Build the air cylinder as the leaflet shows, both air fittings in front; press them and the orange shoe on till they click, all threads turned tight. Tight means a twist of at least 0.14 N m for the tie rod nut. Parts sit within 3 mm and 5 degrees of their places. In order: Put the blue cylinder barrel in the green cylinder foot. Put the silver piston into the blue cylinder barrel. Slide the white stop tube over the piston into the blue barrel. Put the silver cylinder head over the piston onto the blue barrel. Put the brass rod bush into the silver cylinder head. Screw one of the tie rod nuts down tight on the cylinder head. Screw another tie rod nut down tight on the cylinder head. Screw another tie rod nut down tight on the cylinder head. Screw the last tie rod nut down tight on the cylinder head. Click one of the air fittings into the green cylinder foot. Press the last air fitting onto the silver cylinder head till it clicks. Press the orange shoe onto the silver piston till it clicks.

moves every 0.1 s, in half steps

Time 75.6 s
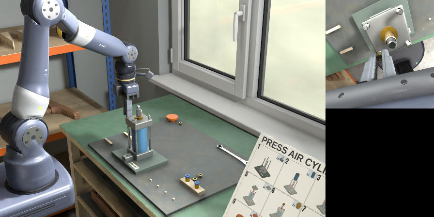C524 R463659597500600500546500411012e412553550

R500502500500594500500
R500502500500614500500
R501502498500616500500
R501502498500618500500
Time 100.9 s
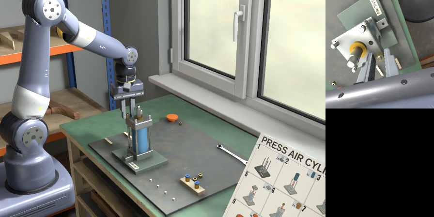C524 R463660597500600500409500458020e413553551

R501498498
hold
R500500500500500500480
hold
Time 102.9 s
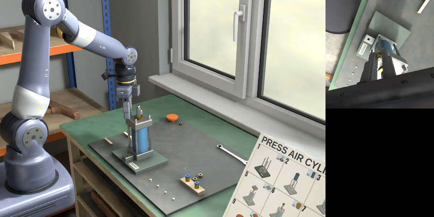C524 R463660597500600500528500596012e413553551

R500498500500604500500
R500498500500604500500
R500498500498602499500
R500498500498592499500
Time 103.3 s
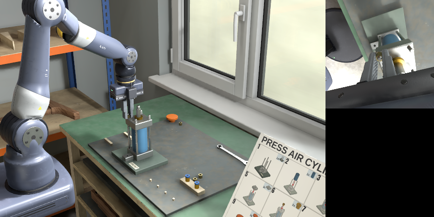C524 R463660597500600500588500548012e413553551

R500498500500580500500
R500498500500564500500
R500498500500546500500
R500498500500524500500
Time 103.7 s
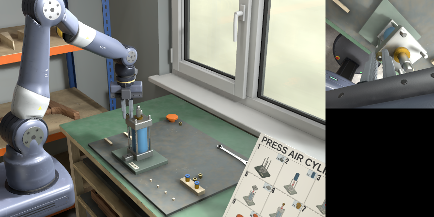C524 R463660597500600500600500500012e413553551

hold
hold
R500498500500500500511
hold
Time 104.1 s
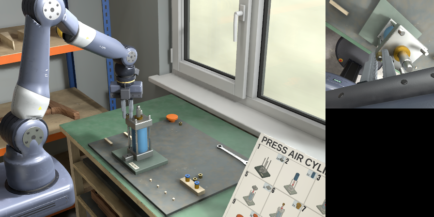C524 R463660597500600500600500497015e413553551

hold
hold
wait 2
R499496497500498500500
R499476497500496500500
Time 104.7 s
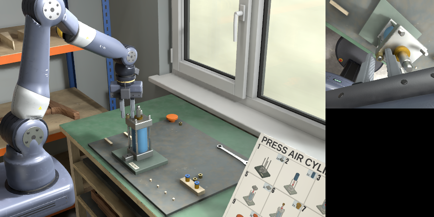C524 R463660597500600500600500497023e412553551

R501454498500492500500
R501426498500478500500
R507410494502462501500
R529432479502444501500
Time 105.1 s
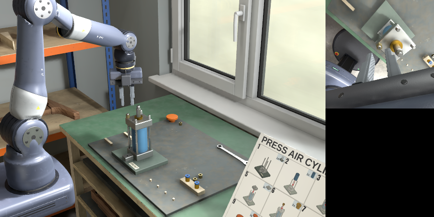C524 R463645597500600500599500514023e407551545

R554472461500428500500
R568516451500424500500
R575542445500426500500
R575556443500428500500
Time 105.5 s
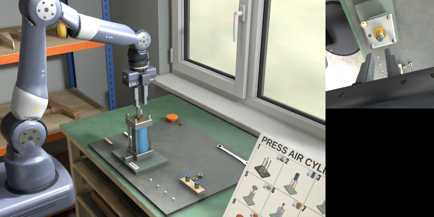C524 R477646587500600500577500564023e413552545

R575558445501430498500
R575558445501430498500
R572556446499428497500
R572556446499422497500
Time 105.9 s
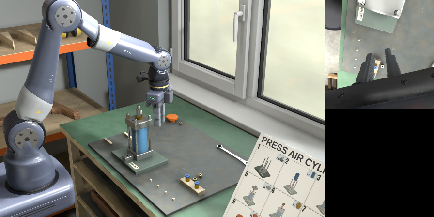C524 R493659575500600500534500594023e427557547

R575558445501416498500
R575558445501412498500
R571556448501412498500
R569558449501412498500
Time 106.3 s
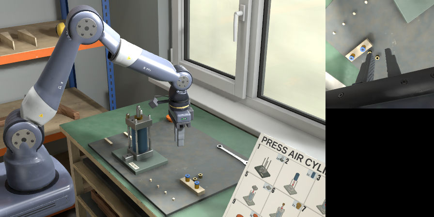C524 R510672563500600500469499595023e443566545

R564564452499416497500
R549576463499438497500
R531584475500464500500
R513574488500484500500
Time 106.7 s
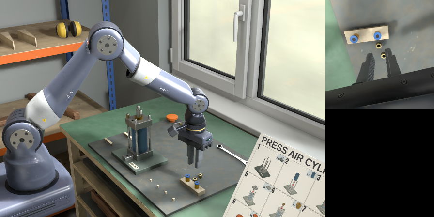C524 R521688555499600500430499571023e457577543

R504556495
R498528499
hold
hold
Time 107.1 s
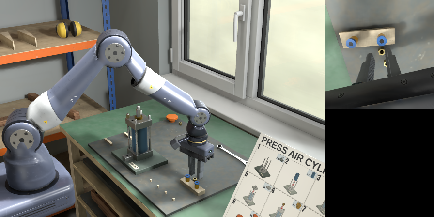C524 R522696555499600500428500569023e461581544

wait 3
R498498499
hold
R498498499
hold
hold
R497510503500504500500
R496522505500506500500
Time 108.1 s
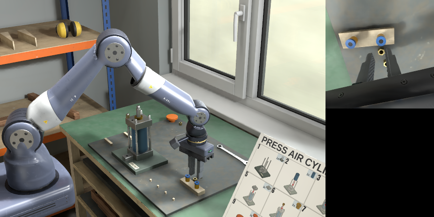C524 R521697555500600500429500570023e461581544

R496526505
R497524501
R498514499
hold
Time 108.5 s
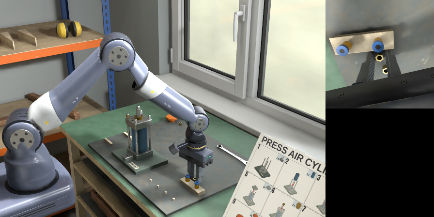C524 R521702556499600500430500571023e463584545

hold
R498498499501500498477
hold
hold
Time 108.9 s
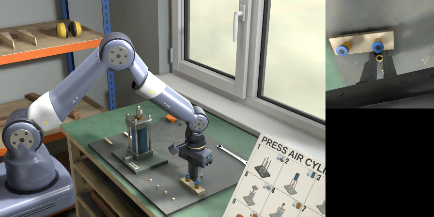C524 R521702556500600500430500571013e463584545

hold
R500496500
R499476502
R495454502500496500500
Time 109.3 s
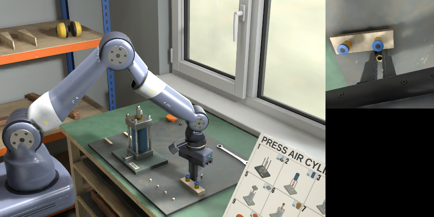C524 R521700556500600500430500571012e462583545

R484438513500472500500
R474432524500446500500
R463434535500426500500
R455444538500416500500
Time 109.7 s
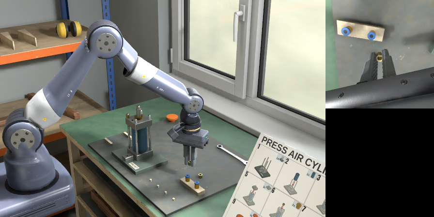C524 R516686561500600500409500541012e453574546

R454448542500412500500
R454446542499410502500
R456446543500410500500
R454448542500410500500
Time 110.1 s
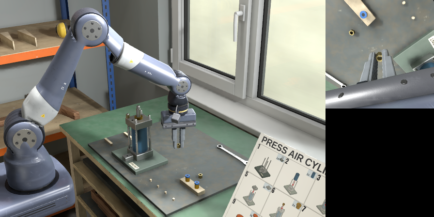C524 R506675570500600500403500474012e442566549

R454446542500410500500
R456446541500412500500
R456446543500410500500
R454448542502410501500
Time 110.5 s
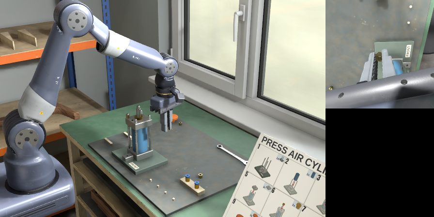C524 R496663580501600499442500419012e431560550

R454448540502410501500
R456446541500410500500
R456448541500412500500
R457452539500416500500
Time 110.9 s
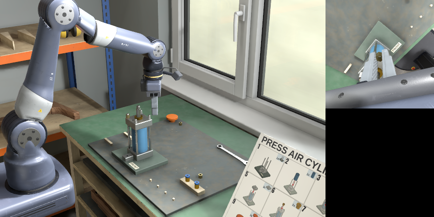C524 R486651589501600499507499400012e422555550

R470480527500442500500
R486508514502470501500
R494514504502488501500
hold
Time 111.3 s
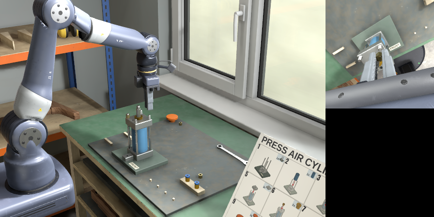C524 R482650594501600500535500407012e419555551

R501498498500500500500
hold
R501502498
R499510497
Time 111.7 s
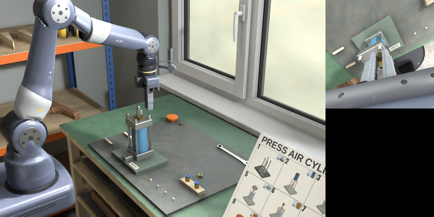C524 R482650594501600500536500407012e420555551

R499520497
R501522498
R501520498
R499516497
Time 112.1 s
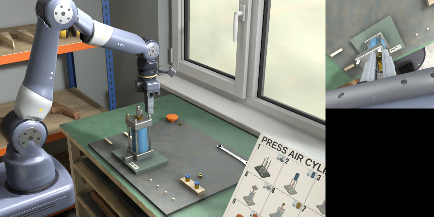C524 R482655593501600500536500407012e421556552

R498514499
R500516500
R501516498499508502500
R499510497499550502500
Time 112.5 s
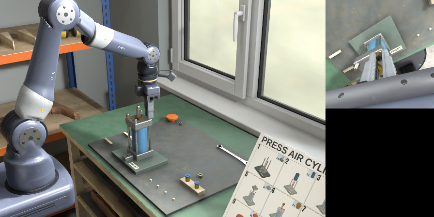C524 R482659593500600500533500406012e423557553

R501502498500594500500
R501500498500612500500
R501500498500616500500
R499500497500618500500
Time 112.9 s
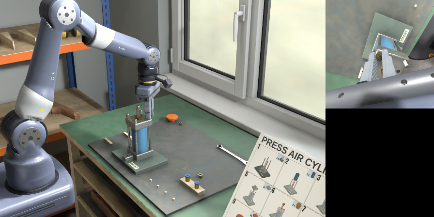C524 R482659593500600500456500410012e423557553

R499500497500618500500
R499500497500618500500
R499500497500618500500
R499500497500618500500
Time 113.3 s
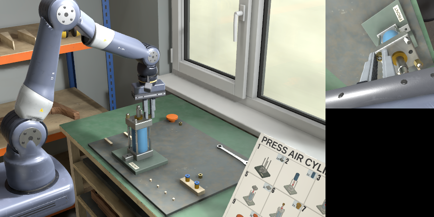C524 R482659593501600500402501478012e423556553

R498500499500618500500
R498498499499618502500
R498498499499616502500
R498498499500616500500
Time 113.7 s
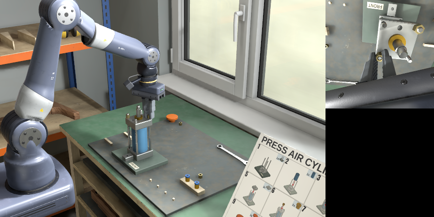C524 R482659593501600500422501562012e423557553

R498498499500618500500
R498498499500618500500
R500498500500618500500
R500498500500616500500
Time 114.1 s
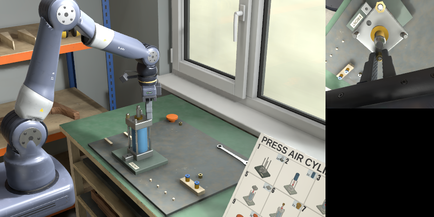C524 R482659593501600500500500600012e423557553

R500498500500618500500
R500498500500618500500
R500498500500616500500
R500498500502616501500
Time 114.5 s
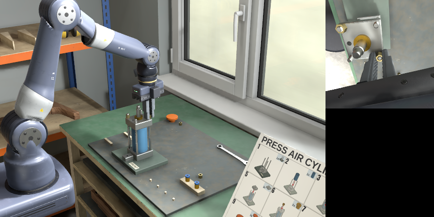C524 R482659593501600499578500563012e423557553

R500498500502616501500
R500498500500618500500
R501498498500618500500
R501498498500620500500
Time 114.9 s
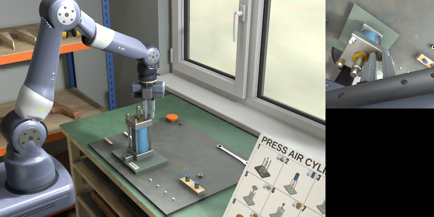C524 R482659593500600500598500479012e423557553

R501498498500610500500
R501498498500568500500
R501498498500524500500
hold
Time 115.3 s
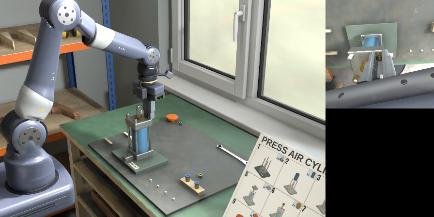C524 R482659593500600500573499432012e423557553

hold
R501498498500500500510
R501498498500500500508
hold
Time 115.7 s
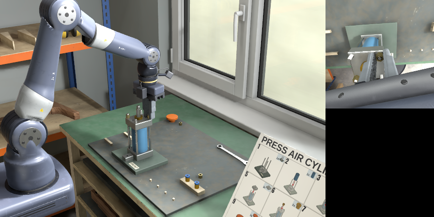C524 R483659593500600500573499432020e423557553

R498498499
R498498499500472500500
R498500499500426500500
R499500497500396500500
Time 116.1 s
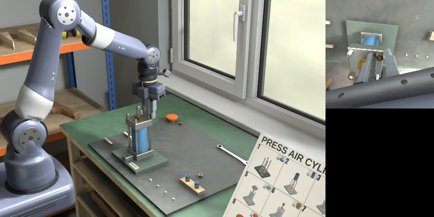C524 R482659594500600499588499453020e423557553

R499500497502388501500
R499498497502386501500
R498498499500386500500
R498500499500384500500
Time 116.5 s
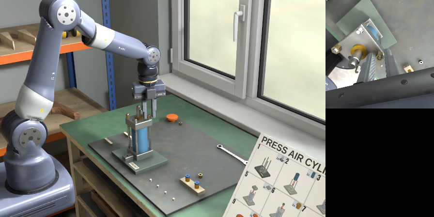C524 R482659593500600500593500536020e423557553

R500500500500384500500
R501498498500384500500
R499498497500386500500
R499500497502388501500
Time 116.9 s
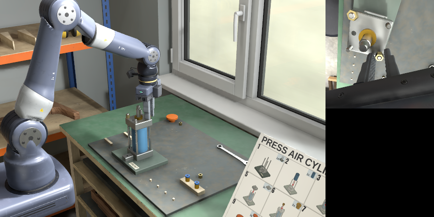C524 R482659593500600499531500595020e423557553

R498500499502386501500
R498498499500386500500
R498498499501384498500
R501500498501384498500
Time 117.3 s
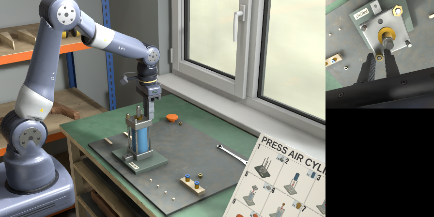C524 R482659594500600500448500585020e423557553

R501500498500386500500
R501498498500386500500
R498498499500386500500
R498498499500386500500
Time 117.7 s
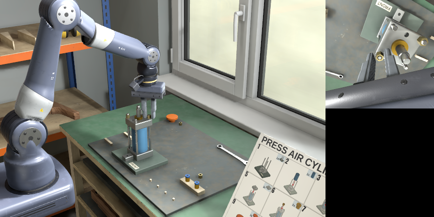C524 R482659593500600500401500515020e423557553

R500500500500384500500
R501500498500384500500
R499500497500386500500
R499498497501386498500
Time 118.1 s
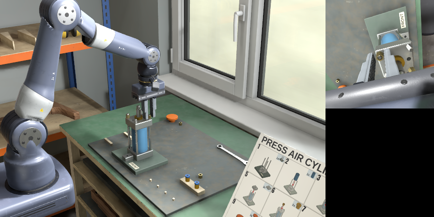C524 R482659594500600500425500434020e423557553

R499498497501386498500
R498498499500412500500
R500500500500458500500
hold
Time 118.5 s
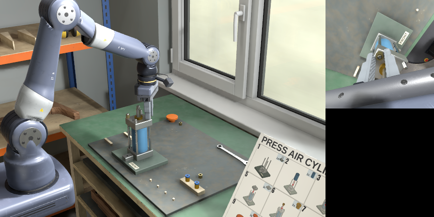C524 R482659594501600500478500402020e423557553

hold
hold
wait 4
R501498498500500500480
hold
